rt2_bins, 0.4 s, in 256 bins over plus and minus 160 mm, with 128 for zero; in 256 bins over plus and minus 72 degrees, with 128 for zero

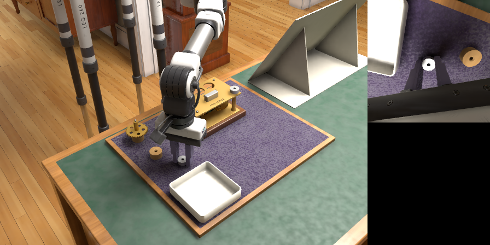R 838 -202 29, 0 0 -100, -82 -57 0, 23. Base. Camera 1427 -560 697, -66 41 -63, 56 83 -4

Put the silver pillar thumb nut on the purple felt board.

0 128 128 128 128 128 128 171 128 128 128
